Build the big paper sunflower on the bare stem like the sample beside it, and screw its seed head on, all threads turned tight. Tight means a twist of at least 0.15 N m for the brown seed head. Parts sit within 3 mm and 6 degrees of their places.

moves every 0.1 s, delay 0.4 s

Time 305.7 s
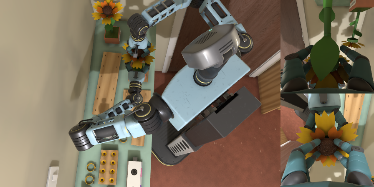C573 R503750378500600500407500536031t519476630i519524631m481526630r481474631e569698417 L503765376511500599401500511062t519539631i519461631m481460631r481540631e447730274

R503499499501569501500
R503499499501569500500
R502499499500569500500
R502499499500569500500e501492499
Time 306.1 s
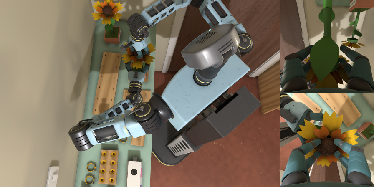C573 R503750378501600500460500592030t519477630i519524631m481526630r481474631e569697417 L503765376511500599401500511062t519539631i519461631m481460631r481540631e447730274

R502499499500569501500 Lm500513499
R503499499500569500500
R502499498500569500500
R502499499500569500500
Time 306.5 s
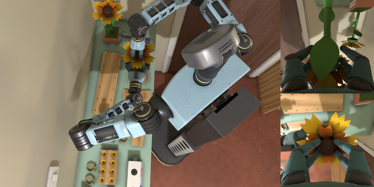C573 R503750378501600500537500593031t519477630i519524631m481526630r481475631e569695417 L503765376511500599401500511062t519539631i519461631m481460631r481540631e447730274

R502499498500569500500
R502499498500569500500e501488497 Lm500513498r500489499
R502499499500569500500
R501499499500569500500
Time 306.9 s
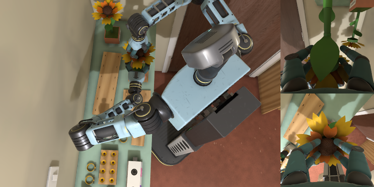C573 R503750378501600500592500539031t519477630i519524631m481526630r481475631e569692417 L503765376511500599401500511062t519539631i519461631m481460631r481540631e447730274

R501499499500569500500 Lm500513499
R501499499500569500500
R501499499500569500500
R501499499500570500500
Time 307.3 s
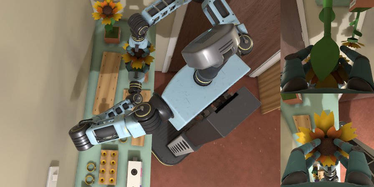C573 R504750378500600500592500462030t519477630i519523631m481526630r481474631e570688416 L503765376511500599401500511062t519539631i519461631m481460631r481540631e447730274

R501499499500570500500 Lr500488499
R501499499500569500500
R501499499500565500500
R501499500500547500500 Lr500487499
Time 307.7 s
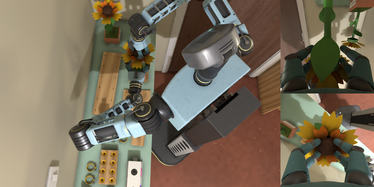C573 R504750378500600500538500408030t519477630i519523631m481526630r481474631e570685415 L503765376511500599401500511062t519539631i519461631m481461631r481540631e447730274

R501499500500526500500
hold
Lm500513500
hold
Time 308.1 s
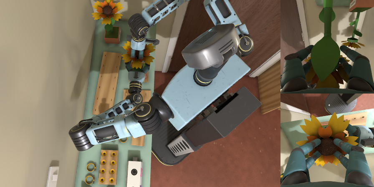C573 R504750378500600500463500407030t519477630i519523631m481526630r481474631e570682413 L503765376511500599401500511062t519539631i519461631m481461631r481540631e447730274

R501499500500500500500 Lr500486499
hold
hold
Rt500511497i501479492r501522492 Lm500513499
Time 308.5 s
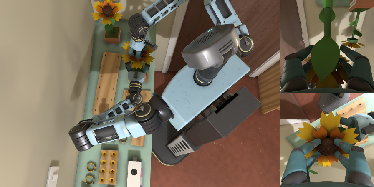C573 R503750378500600500450500413030t519477630i519523631m481526630r481474631e570681413 L503765376511500599401500511062t519539631i519461631m481461631r481540631e447730274

Rt500505499i500490497m500489497r500511497
Rt500499500i500501500m500501500r500499500 Lr500485499
Rt500498500i500502500m500503500r500498500
Rt500496500i500504500m500504500r500496500
hold
Rm500501500r500498500 Lm500513498
Rr500500499
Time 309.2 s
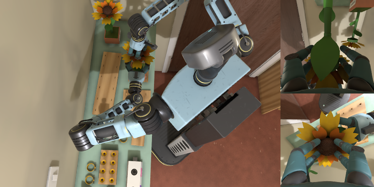C573 R503750378500600500450500413034t519475630i519525631m481528631r481473631e570681413 L503765376511500599401500511062t519539631i519461631m481461631r481540631e447730274

Rm500499500r500501500 Lr500485499
R502498500
R502495500i500502500
R502493500500485500500t499499500m500501500r500499500
R502493499500462500500
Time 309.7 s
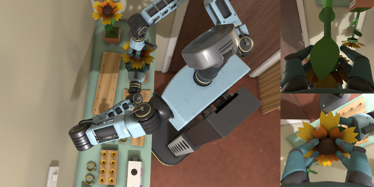C573 R503750378500600500450500414040t519472630i519528631m481530630r481470630e570681413 L503765376511500599401500511062t519539631i519461631m481460631r481540631e447730274

R502495500500441500500t499498500
R501498500500430500500 Lm500514499
R501499500500427500500
R501500500500426500500t500499501m500500501
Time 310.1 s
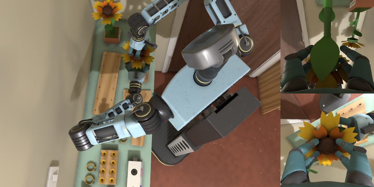C573 R503748378500600500457500410042t519471630i519529631m481529630r481471631e570681413 L503765376511500599401500511062t519539631i519461631m481460631r481540631e447730274

R502499500500426500500r500500501e499509503
R502500500500425500500
R502500499500425500500
R502500499500425500500
